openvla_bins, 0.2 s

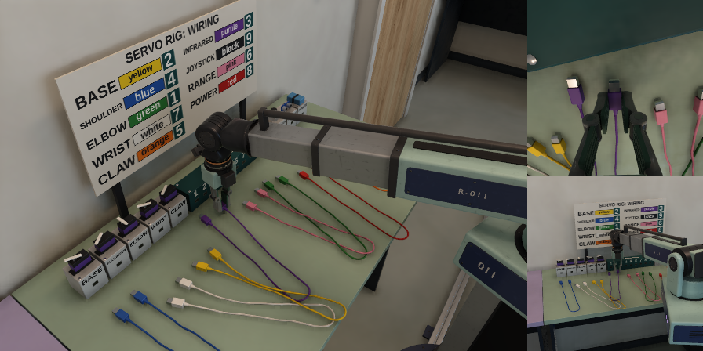R -110 73 1100, 0 76 65, 73 -44 52, 15. Base. Camera 1608, 1 -76 -65

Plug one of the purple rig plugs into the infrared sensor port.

138 98 112 128 127 127 0 128 128 128
